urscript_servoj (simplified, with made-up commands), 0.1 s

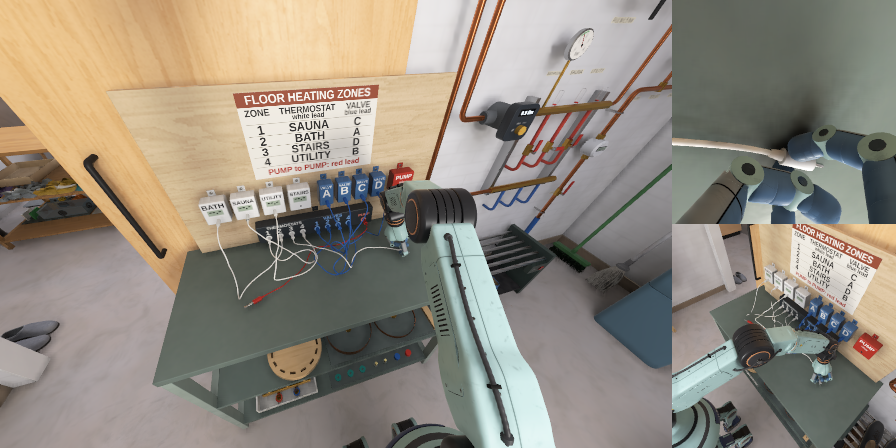R joints 16 54 65 -15 60 115, 559 -234 0, -16 -23 -96, -52 -81 28, 21, tips 0 29 103, 12 6 133, -12 6 134. Torso joints 277. Base. Camera 53 186 685, 72 -21 -66, -28 -96 0
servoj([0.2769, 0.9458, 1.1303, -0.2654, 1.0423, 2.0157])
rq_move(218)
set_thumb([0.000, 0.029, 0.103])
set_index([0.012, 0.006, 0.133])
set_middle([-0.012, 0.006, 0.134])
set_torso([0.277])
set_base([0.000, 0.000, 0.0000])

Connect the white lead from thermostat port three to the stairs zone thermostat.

servoj([0.2767, 0.9479, 1.1287, -0.2650, 1.0421, 2.0157])
rq_move(247)
set_thumb([0.000, 0.028, 0.102])
set_index([0.002, 0.001, 0.129])
set_middle([-0.002, 0.001, 0.127])
